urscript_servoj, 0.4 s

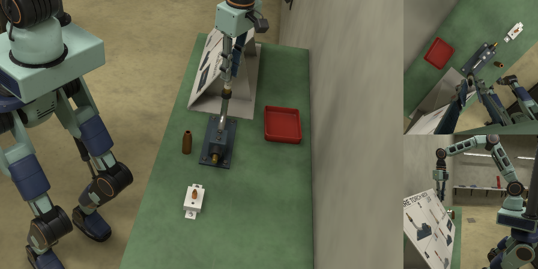R joints -4 28 34 92 -17 65 -137, 479 247 197, 0 0 -100, -3 -100 0, 21. Torso joints 338. Base. Camera 983 -537 828, -43 60 -68, 76 64 8
servoj([-0.0703, 0.4974, 0.5884, 1.6001, -0.2926, 1.1316, -2.3844])
rq_move(216)
set_torso([0.338])
set_base([0.000, 0.000, 0.0000])

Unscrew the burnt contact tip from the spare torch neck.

servoj([-0.1979, 0.4633, 0.4103, 1.6034, -0.1996, 1.1114, -1.5936])
set_base([0.000, 0.000, -0.0001])
